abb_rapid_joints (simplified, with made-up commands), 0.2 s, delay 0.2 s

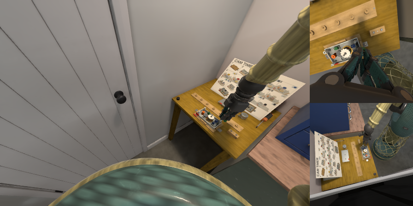R joints 155 0 -14 128 12 -28 60, 558 -328 927, 0 -1 -100, -99 -11 1, 6. Torso joints 564. Camera 129 14 1414, 69 12 -72, 17 -98 0
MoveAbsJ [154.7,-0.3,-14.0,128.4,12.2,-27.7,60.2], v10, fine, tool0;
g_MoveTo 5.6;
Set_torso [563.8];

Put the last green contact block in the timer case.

MoveAbsJ [153.6,-0.3,-4.2,125.6,4.5,-28.0,48.6], v200, fine, tool0;
g_MoveTo 0.3;
